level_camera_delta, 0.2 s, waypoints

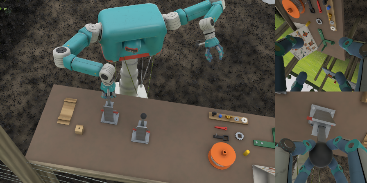R -96 1352 889, 0 100 0, -78 0 63, 27, tips 0 -20 122, 20 0 122, 0 20 122, -21 0 122. L 547 1265 1127, 35 70 -62, -34 71 62, 74, tips 0 44 123, 43 0 123, 0 -43 123, -43 0 123. Base. Camera 2458, 4 83 56, 100 -5 0

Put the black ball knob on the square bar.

R500506501500500500485t500514494i481499491m499480490r519499491 L500500500500500500501t500500500i500500500m500500500r500500500 B500500500
